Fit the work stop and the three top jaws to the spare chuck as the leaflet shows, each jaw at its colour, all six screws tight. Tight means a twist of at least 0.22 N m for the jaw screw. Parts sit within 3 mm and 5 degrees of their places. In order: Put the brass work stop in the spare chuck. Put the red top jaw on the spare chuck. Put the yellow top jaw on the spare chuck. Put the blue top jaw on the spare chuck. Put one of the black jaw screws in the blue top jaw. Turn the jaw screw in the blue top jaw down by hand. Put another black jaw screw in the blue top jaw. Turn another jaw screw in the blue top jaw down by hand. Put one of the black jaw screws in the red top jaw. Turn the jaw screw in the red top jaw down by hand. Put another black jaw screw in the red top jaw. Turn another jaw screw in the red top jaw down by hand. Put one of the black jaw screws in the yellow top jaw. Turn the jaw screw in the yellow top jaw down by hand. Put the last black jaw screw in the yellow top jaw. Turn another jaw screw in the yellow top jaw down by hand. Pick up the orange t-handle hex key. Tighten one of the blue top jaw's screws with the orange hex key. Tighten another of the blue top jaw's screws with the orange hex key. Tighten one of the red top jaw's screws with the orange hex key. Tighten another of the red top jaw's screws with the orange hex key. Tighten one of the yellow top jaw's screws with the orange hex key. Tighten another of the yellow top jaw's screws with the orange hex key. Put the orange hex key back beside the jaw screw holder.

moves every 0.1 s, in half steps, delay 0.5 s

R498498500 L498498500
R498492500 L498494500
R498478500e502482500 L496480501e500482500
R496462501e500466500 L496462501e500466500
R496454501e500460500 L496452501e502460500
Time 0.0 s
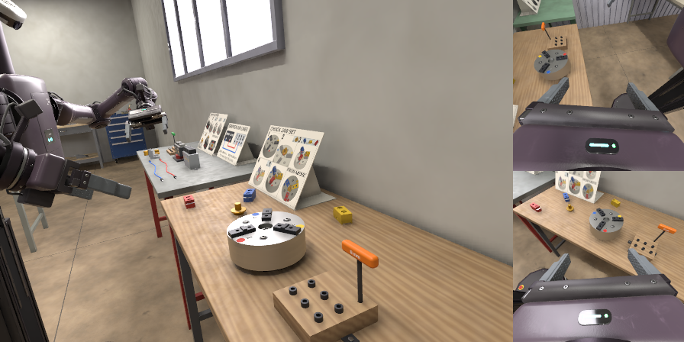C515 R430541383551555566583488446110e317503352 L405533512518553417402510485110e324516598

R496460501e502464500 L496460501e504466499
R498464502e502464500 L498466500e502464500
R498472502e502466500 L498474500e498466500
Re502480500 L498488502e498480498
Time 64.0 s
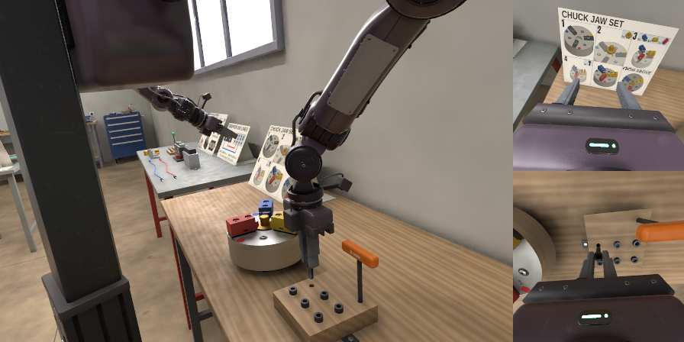C515 R517593396500600500541500409014e548475345 L470547561570557544553500415070e366456517

R483436545500412500500e520478549
R478444562500406500500e523484579
R474456575500402500500e521490600
R471470582498402500500
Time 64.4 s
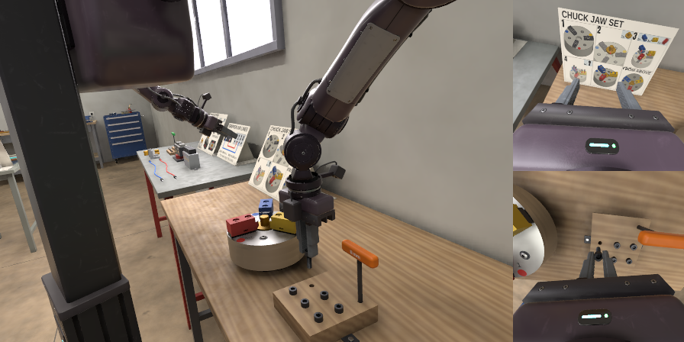C515 R517588397500600500557500418014e549473345 L470547561570557544553500415070e366456517

R471480584500404498500
R470488586500404500500
R470494586500402500500
R470496586502402500500
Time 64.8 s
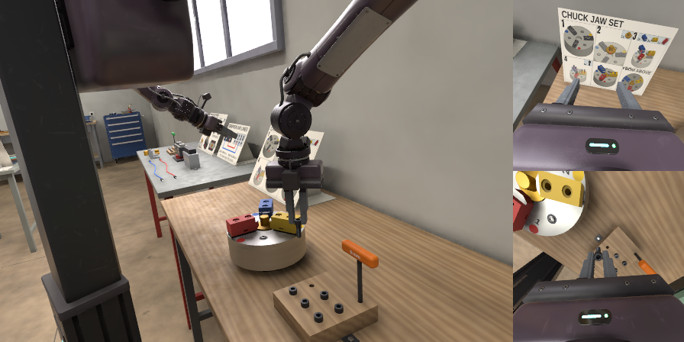C515 R514575407500600501595500469014e553468354 L470547561570557544553500415070e366456517

R470496586502404500500e470482602
R470498586500404500500
R473500581500408500500
R475500571500418500500
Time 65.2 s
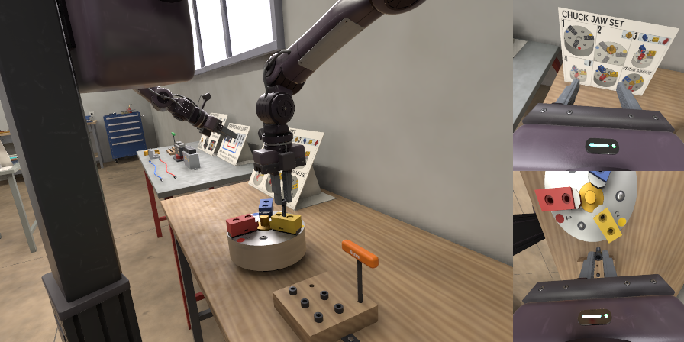C515 R507570429500600500586500550014e554467379 L470547561570557544553500415070e366456517

R481502556502434500500
R487510533502456502500
R494518515500478502500
R498514502500492500500
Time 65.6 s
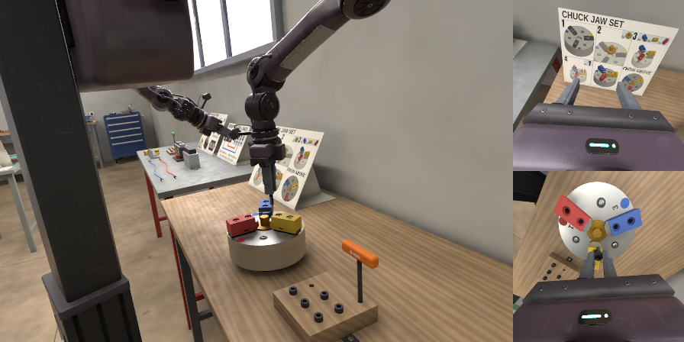C515 R500570448500600500530500595014e548464401 L470547561570557544553500415070e366456517

R500504498
hold
hold
hold
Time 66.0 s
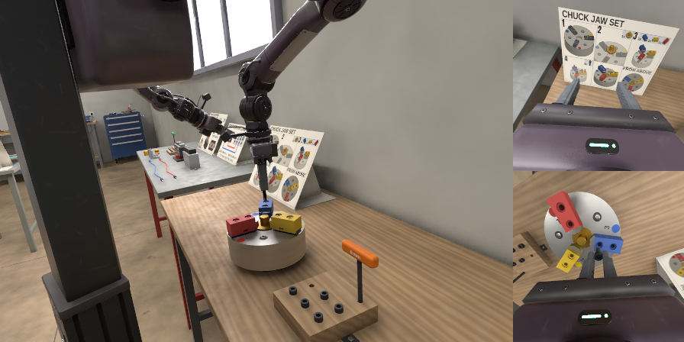C515 R497572459500600500488500599014e541462413 L470547561570557543553500415070e366456517

hold
R499498494
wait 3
R500510498500498500500
R500522498
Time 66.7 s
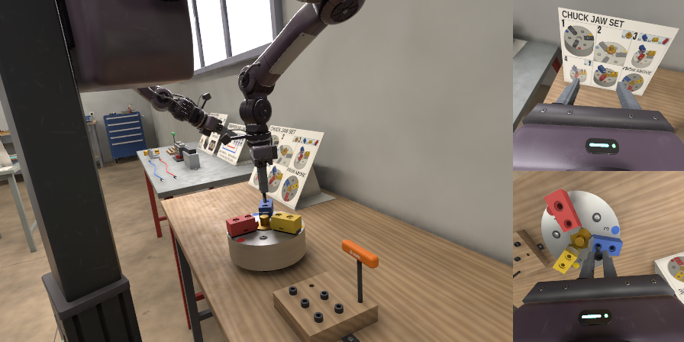C515 R497573460500600500486500599014e540463415 L470547561570557544553500415070e366456517

R500530498
R500532498
R501530496
R500526498
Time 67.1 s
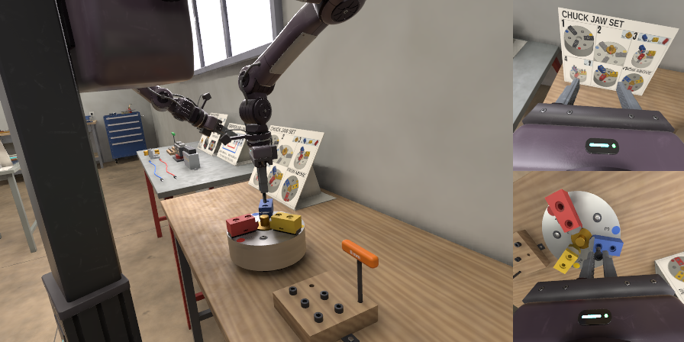C515 R497573459500600500486500599014e540463414 L470547561570557544553500415070e366456517

R499514496
hold
R502500498
hold
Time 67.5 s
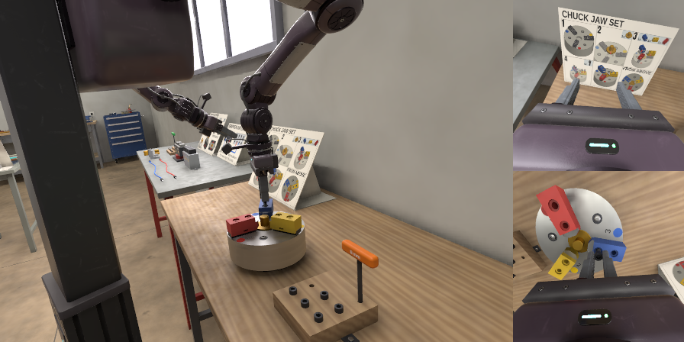C515 R496580459500600500485500599014e538467415 L470547561570557544553500415070e366456517

R502500498502508500500
R500500498502548500500
R500500498500592500500
R500500498500614502500
R499500496502618502500
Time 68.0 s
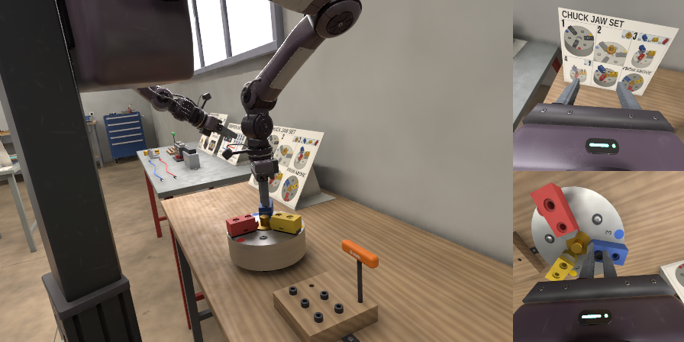C515 R496583459500600500485500599014e538469416 L470547561570557544553500415070e366456517

R499500496500616500500
R499500496500616500500
R499500496500616500500
R499500496500616500500
